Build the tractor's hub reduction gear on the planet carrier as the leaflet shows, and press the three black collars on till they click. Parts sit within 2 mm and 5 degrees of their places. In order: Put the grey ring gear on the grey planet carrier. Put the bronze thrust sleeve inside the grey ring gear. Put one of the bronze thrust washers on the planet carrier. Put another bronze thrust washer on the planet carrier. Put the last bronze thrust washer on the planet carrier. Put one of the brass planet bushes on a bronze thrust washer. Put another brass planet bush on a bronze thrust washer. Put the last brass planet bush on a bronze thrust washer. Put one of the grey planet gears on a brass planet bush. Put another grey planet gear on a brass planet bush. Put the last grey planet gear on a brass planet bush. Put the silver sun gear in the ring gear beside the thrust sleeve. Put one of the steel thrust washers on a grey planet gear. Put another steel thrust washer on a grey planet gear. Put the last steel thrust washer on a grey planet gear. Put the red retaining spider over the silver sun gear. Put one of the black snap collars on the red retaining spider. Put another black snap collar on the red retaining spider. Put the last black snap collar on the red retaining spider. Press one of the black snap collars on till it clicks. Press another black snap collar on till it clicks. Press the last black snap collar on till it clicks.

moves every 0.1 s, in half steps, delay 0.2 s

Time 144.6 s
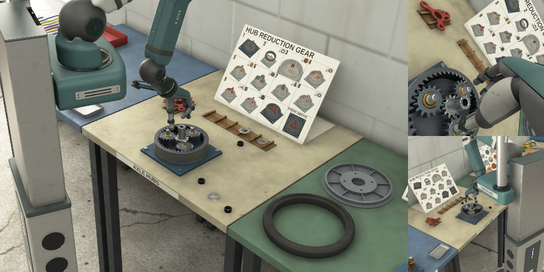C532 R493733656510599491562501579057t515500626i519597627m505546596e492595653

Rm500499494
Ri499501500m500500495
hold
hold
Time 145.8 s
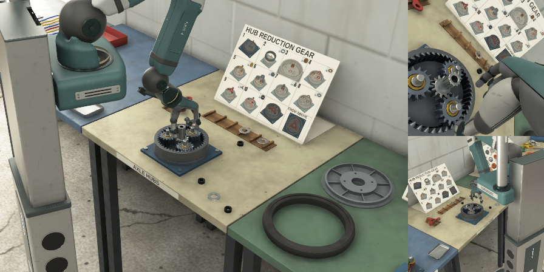C532 R499737644506600492578500563044t515506622i515587621m506544574e501600644

R539532423506540501500t500504492i500497495
R539534423504538501500t499501499i500501500
R539534423504538501500t499503500i500497499m500500497
R539534421506538503500t500501500i500500499m501500500
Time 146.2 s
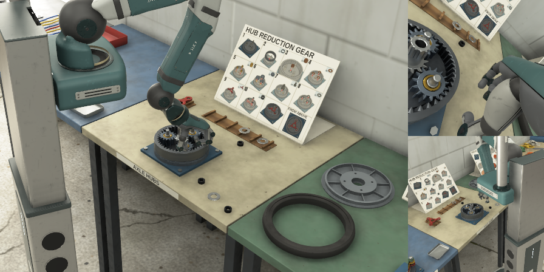C532 R507744629502600495592500539031t516515609i516578609m506544574e511608630

R538534418506538503500t500503499i500498499m500500498
R540536417506538501500i500498500m500500497
R540536419506538501500t501500498i500500499m500500501
R534538428504532499500
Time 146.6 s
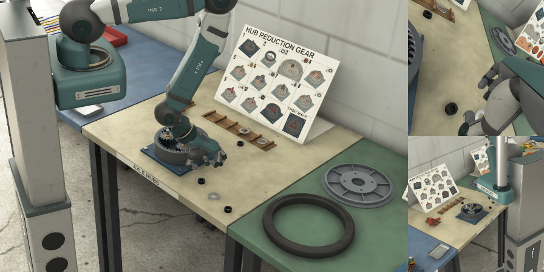C532 R514750615500600499599500516029t515516609i516577608m506544573e517615612

R526536443504524499500
R513524465502514500500
hold
hold
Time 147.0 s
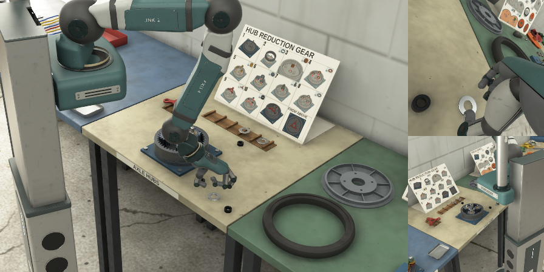C532 R521759601500600503600500491028t516517607i516577607m506544574e519621597

R500500500
R500502500
R498510500
R496518499
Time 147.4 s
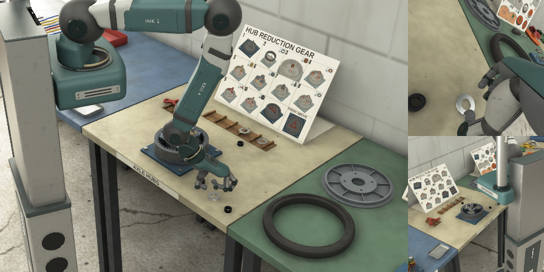C532 R521759600500600503600500490029t516517607i516577607m506544574e519622596

R496522501
R498522502
R498520500
R500514500
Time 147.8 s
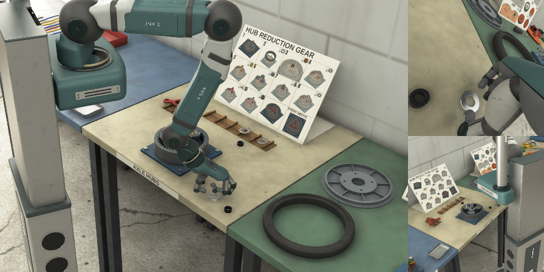C532 R520763600500600503600500490029t516517607i516577607m506544574e519626596

R500508500
hold
hold
Rt500505500i500495501
hold
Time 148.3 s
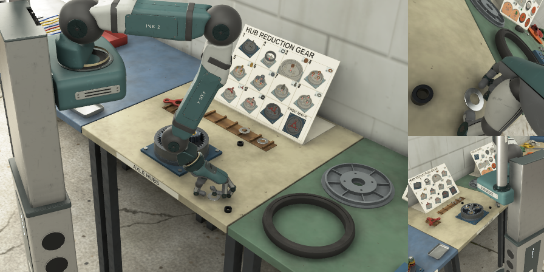C532 R520765600500600503600500490028t516517607i516577607m506544574e519629596

hold
Rt501503500i501495500
Ri501495500
Ri500495500
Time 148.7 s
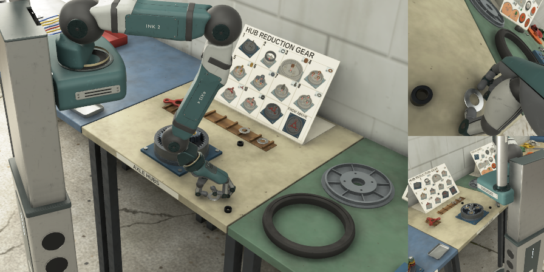C532 R520765600500600503600500490022t516521607i517573608m506544574e519629596

Rt500499500i500500501
Ri500499499m500500499
Rt499501499i500498499m500500497
Rt500501499
R500496500t500503499i500496499m500500497
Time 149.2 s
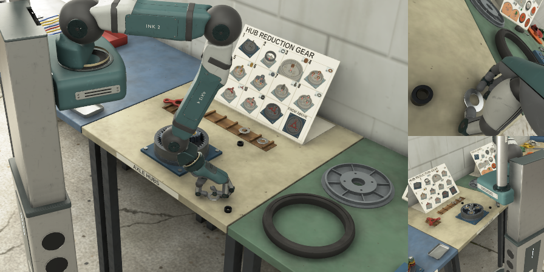C532 R520765600500600503600500490020t517521607i517569607m506544574e519629596

R500490500m500500497
R498476502500498500500m500500497
R495462507m500500497
R486450526500492500500m500500497
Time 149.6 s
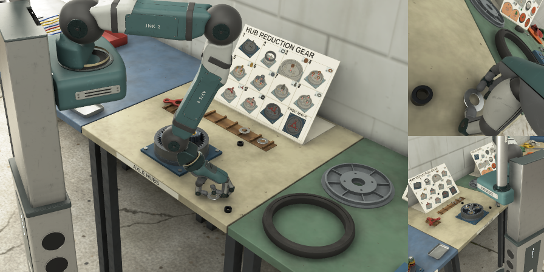C532 R520765600500600503600500490019t517522606i517569607m506544571e519628596

R473442551502484500500
R461444575502478500500i501495499m500500497
R455456591504472501500
R450466596504468501500
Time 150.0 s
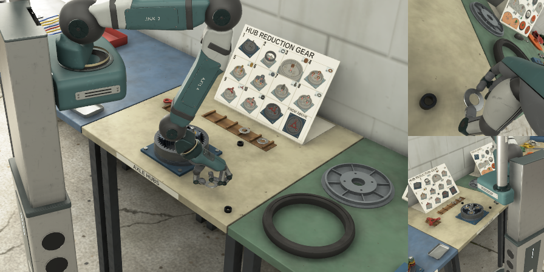C532 R517755605500600503600500496019t517522607i517570607m506544567e519619601

R450470598504466501500
R448472600504466501500
R447472602504464501500
R453480592504468501500
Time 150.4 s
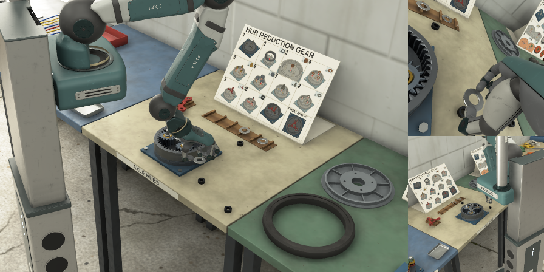C532 R508747623499600505598500518019t517522607i517569608m506544565e515613621

R461492575504474503500
R473500551502482502500
R486502526
hold
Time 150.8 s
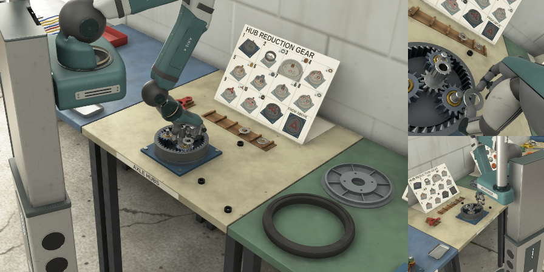C532 R499743641497600506592500539019t517522607i517569608m506544565e507609640

R500500502502500500500
hold
hold
R500512500
R498524500
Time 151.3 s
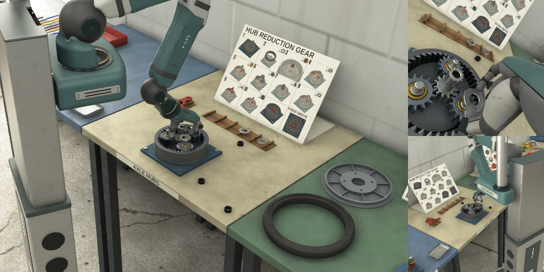C532 R497743645496600507590500543019t517522607i517569608m506544565e505609644

R498528500
R498526500
R500518500
R500510500
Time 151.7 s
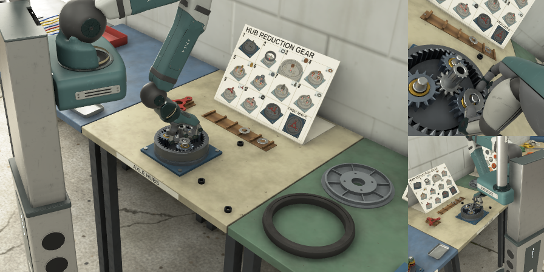C532 R497747645496600507590500543019t517522607i517569608m506544565e506614644

R502504500
R502504500
R502502500
R502502500
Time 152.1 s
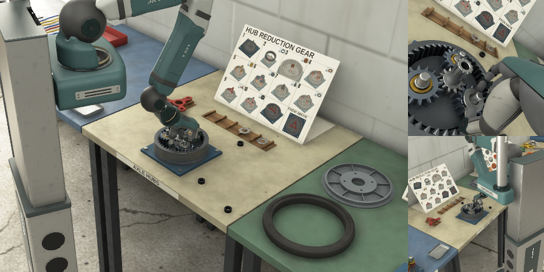C532 R497749645496600507590500543019t517522607i517569608m506544565e506617645

hold
R500502498
hold
hold
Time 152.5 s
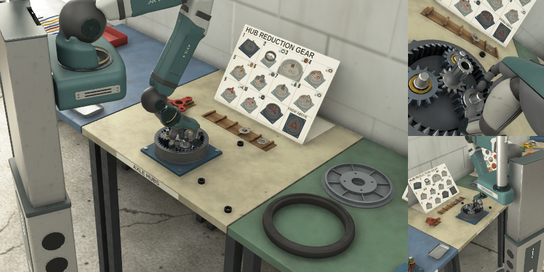C532 R497750645496600507590500543019t517522607i517569608m506544565e506617645

R500500500
hold
Rt499501499i500496498m500501500
Rt500501500i500499500m500501500
Rt500499500i500501500m500499500
Rt500497500i500504500m500499500
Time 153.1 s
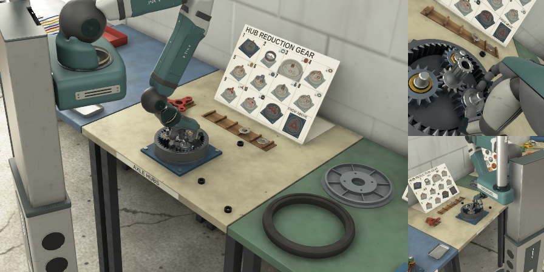C532 R497750645496600507590500543019t517522607i517569608m506544564e506617645

Rt499494500i500506500
Ri499507500m500500504
Rm500500506
Rt500499500m500500506
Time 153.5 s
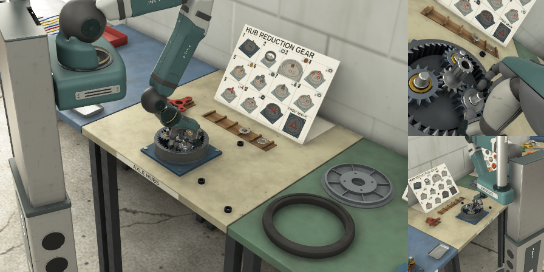C532 R497750645496600507590500543025t517518607i517574608m506543565e506617645

Rm500500506
hold
hold
R504476503
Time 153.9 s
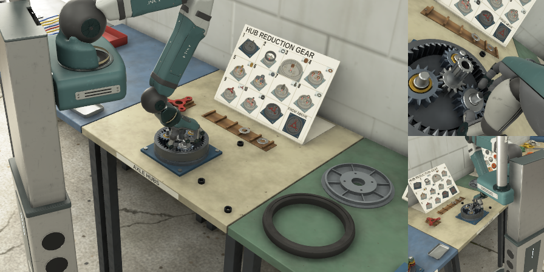C532 R497750645496600507590500543028t516516607i516577608m506543572e506617645

R511452510
R531446527504502501500m500500501
R550458545506506501500
R566480560510508503500
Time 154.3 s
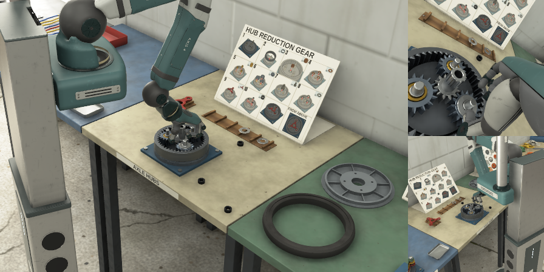C532 R499744646496600507590500543029t516516607i516577608m506543574e505612644

R573500567510508503500
R577516569510508503500
R577522567510510503500
R575524567510510503500
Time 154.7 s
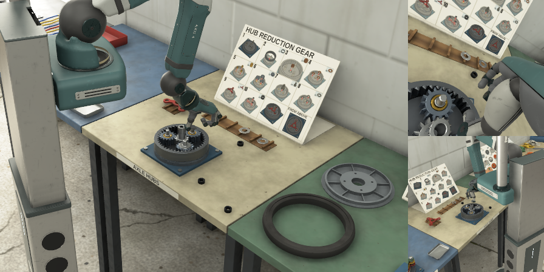C532 R512741658495599514593500538029t516516607i516577608m506543574e502602644

R575524567510510503500
R575526567510510501500
R576526565510510501500
R576526565510510503500
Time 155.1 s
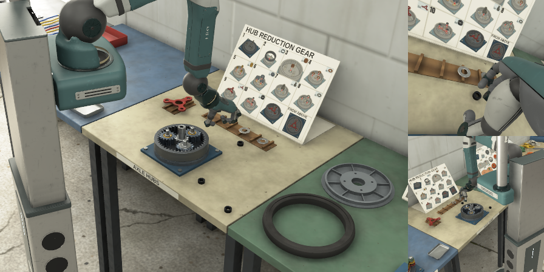C532 R528746673493598521595500531029t516516607i516577608m506543574e502606647

R572528563510510503500
R556538548508508501500
R536542531506506501500
R518530513
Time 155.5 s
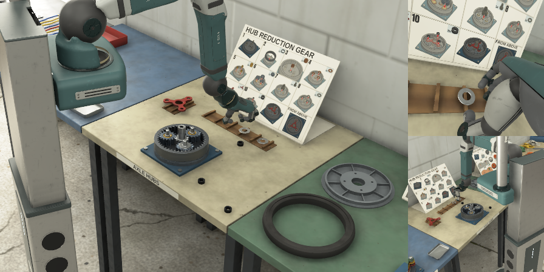C532 R543752686492596528597501525029t516516607i516577608m506543574e503615649

hold
R500500498
hold
R500502500
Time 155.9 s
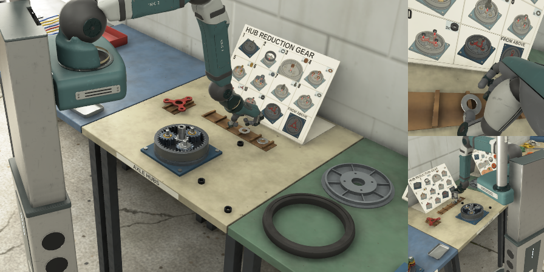C532 R547757689493595529597501523029t516516607i516577608m506543574e504623650

R500514498
R502526498
R502528498
R500522498
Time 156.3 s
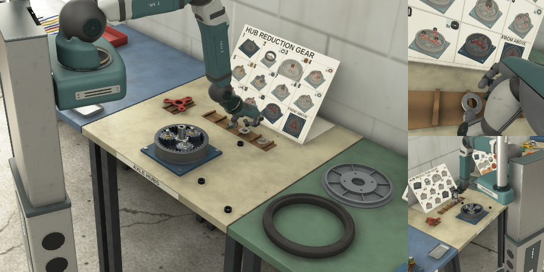C532 R546759689493595529597500523029t516516607i516577608m506543574e504624650

hold
hold
hold
Rt500505500i500496500
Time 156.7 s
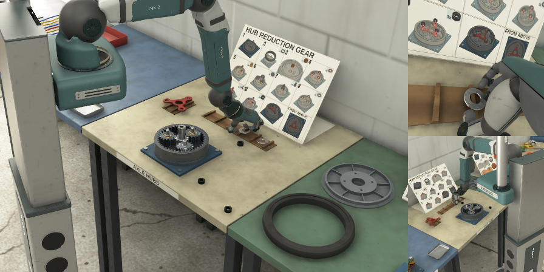C532 R547762689493595529597500523029t516516607i516577608m506543574e504628650

hold
Rt501505500i501495500
Ri501495500
Ri501495500
Rt500501500i500495500
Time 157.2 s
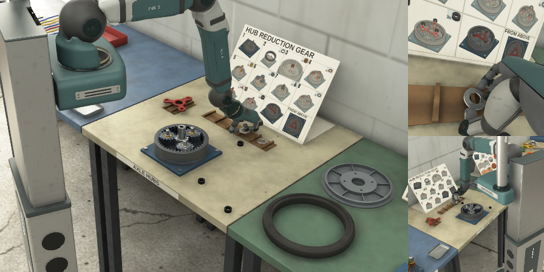C532 R547762689493595529597500523022t516521607i516574608m506543574e504628650

Rt499498499i500499499
Rt499500499i500498499m500500498
Rt500502499m500500497
Rt500503499i500496499m500500497
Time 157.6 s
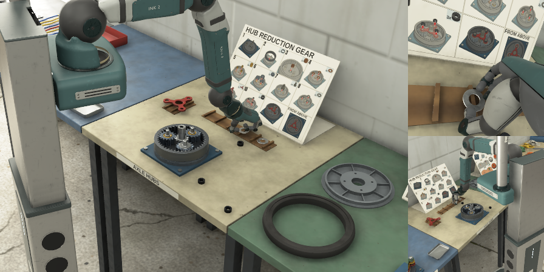C532 R547762689493595529597500523020t517521607i517569608m506543574e504628650

R500496500t500503499m500500497
R500490500t500503499i501495499m500500497
R500480500498498500500t500501500i501496499m500500497
R498468500494494499500m500500497
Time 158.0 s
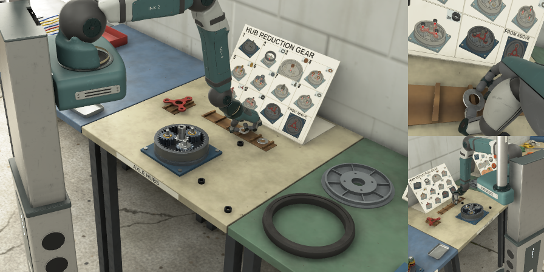C532 R547762689493595529597500523019t517522606i517569608m506543571e504628650

R494468499488488500500t500501499m500501498
R488478496480480501500
R484486496475472503500
R482490496473470502500
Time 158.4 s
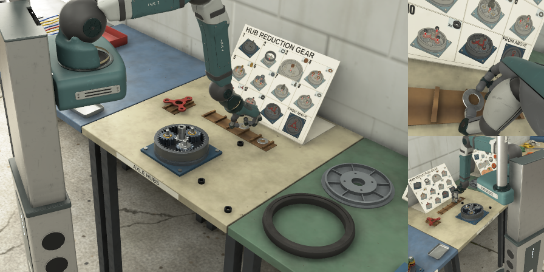C532 R546757688492596525596501527019t517522607i517569608m506544568e504622650

R482492496475470503500
R482492496475468503500
R482492496475468503500
R485492494477468503500
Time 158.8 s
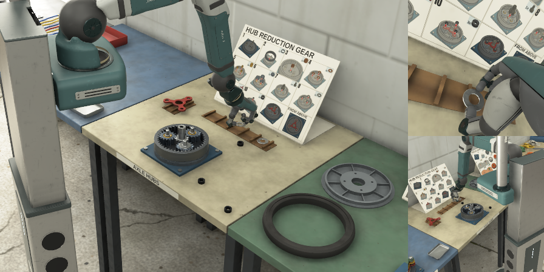C532 R543754686487599506589509545019t517522607i517569608m506544567e502617650

R483492494477468503500
R483494494479466505500
R482494496479466505500
R482492496479466505500
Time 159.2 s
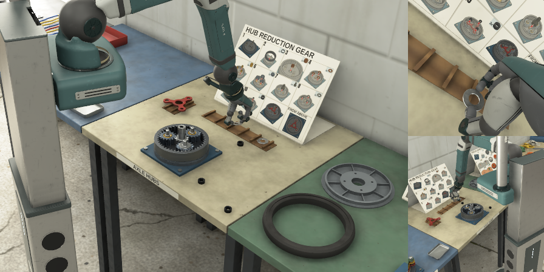C532 R540753685486598489578518560019t517522607i517569608m506544567e501614651

R480492495481464505500
R481494493481464507500
R481494493481464507500
R483494494483464508500
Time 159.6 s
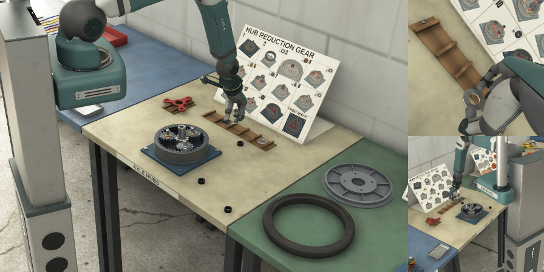C532 R536751683488594469558532575019t517522607i517569608m506544567e500612653

R481494493483464508500
R481494493485464508500
R481494493485464508500
R481494491484464510500
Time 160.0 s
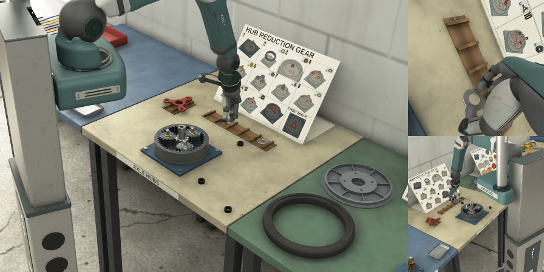C532 R532750681493589455536544582019t517522607i517569608m506544567e498611654

R481494491486464510500
R481494491486464510500
R481494493488464510500
R481494491488462512500
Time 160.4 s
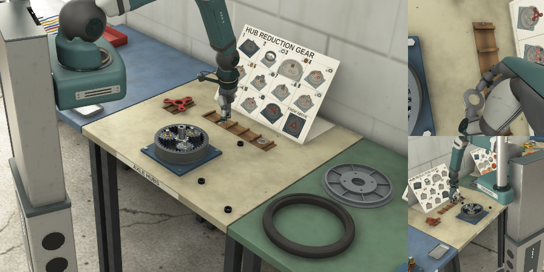C532 R528749679501584445511554583019t517522607i517569608m506544567e497611655

R481494491488462512500
R481494489488464512500
R481492491490464513500
R481492491490464515500
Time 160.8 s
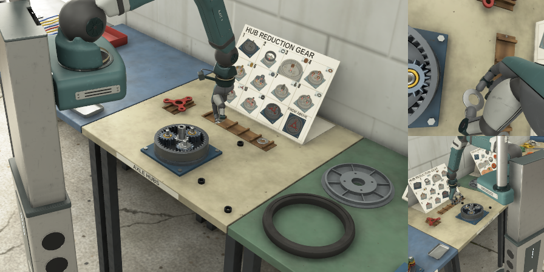C532 R525747677510579440484561578019t517522607i517569608m506544567e495611657

R481494491490462515500
R479494489492464515500
R480494487492464517500
R482492487494464517500
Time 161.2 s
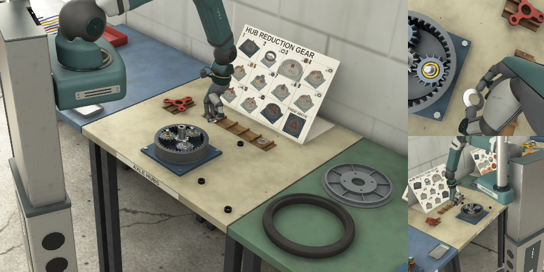C532 R521746675519577438459563566019t517522607i517569608m506544567e494612659

R481492489494464517500
R481492491494466517500
R481494489495466520500
R483492490495466520500
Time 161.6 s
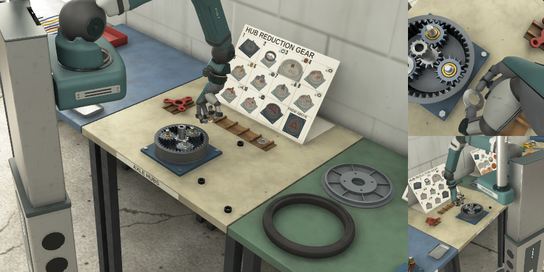C532 R517744673526576441436560549019t517522607i517569608m506544567e493612660

R483492490495466520500
R483492490497466520500
R482492487497468522500
R481492489497468522500
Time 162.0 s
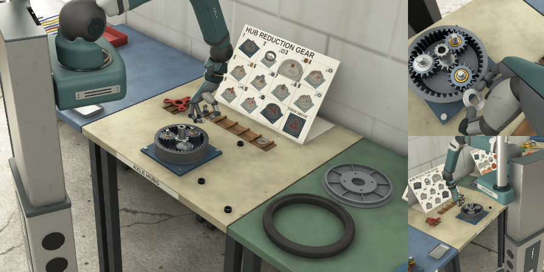C532 R514743671529578445419551529019t517522607i517569608m506544567e492613661

R483492490497468522500
R483492490499468524500
R484492488499470524500
R484492488499470524500
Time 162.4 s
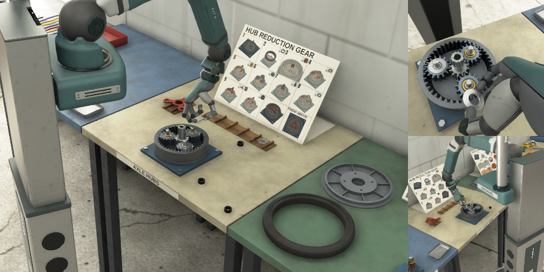C532 R510741669529582451408538508019t517522607i517569608m506544567e491613662

R484492488501472524500
R483492490500472526500
R483492490500472526500
R485492490500474526500
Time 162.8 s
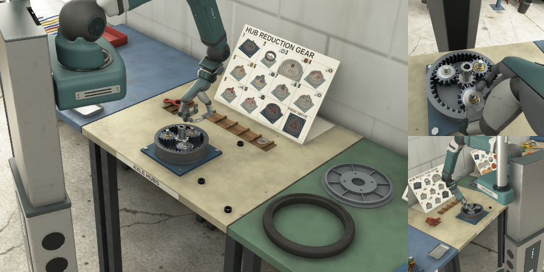C532 R507740667525587457403521488019t517522607i517569608m506544567e491614663

R487502490501478522500
R491522493501484518500
R495526495501490510500
R496516497
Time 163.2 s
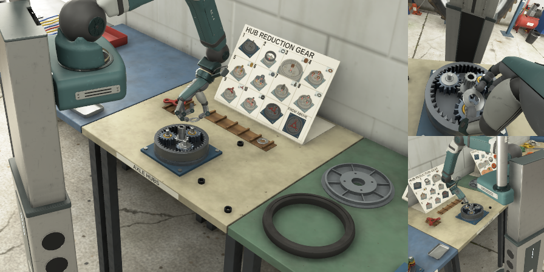C532 R503739665516591461405504470019t517522607i517569608m506544567e491616663

hold
R500500500500500500500
R500500500
R502504500502498500500
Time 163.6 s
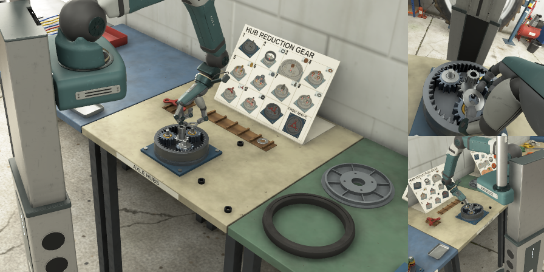C532 R502743664514592462406500466019t517522607i517569608m506544567e491620664

R502512500506494503500
R504520501506494503500
R504528501
R504528501
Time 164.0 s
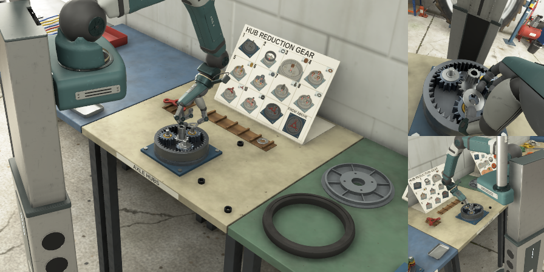C532 R502743664514592463406500465019t517522607i517569608m506544567e491620664

R500518500
R498508500
hold
R498504498
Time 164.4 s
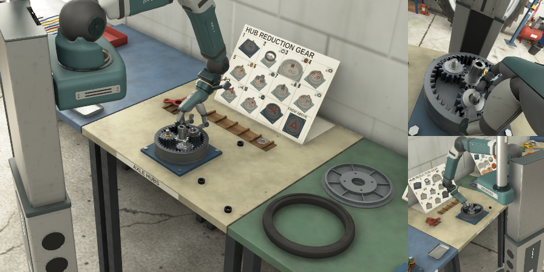C532 R503749665513593465407499463019t517522607i517569608m506544567e492625664

hold
R498502498
R500502500
hold
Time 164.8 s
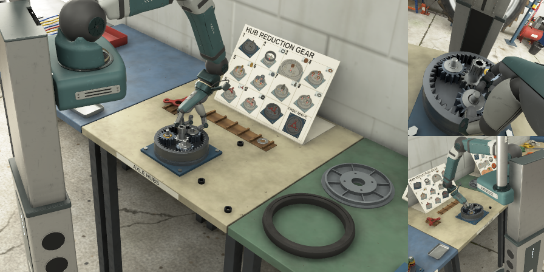C532 R503750664513593465407499463019t517522607i517569608m506544567e492625664

hold
hold
hold
Ri500497499m500500501
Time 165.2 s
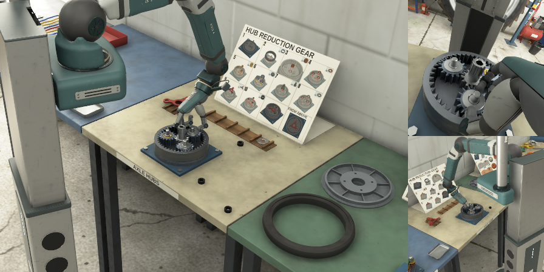C532 R503750665513593465407499463019t517522606i517569608m506544567e492626664

Rt500501500i500499500m500500501
Rt500499500i500501500m500500499
Rt500496500i500503500m500500499
Rt498494501i500506500
Rt499496500i499507499m500499503
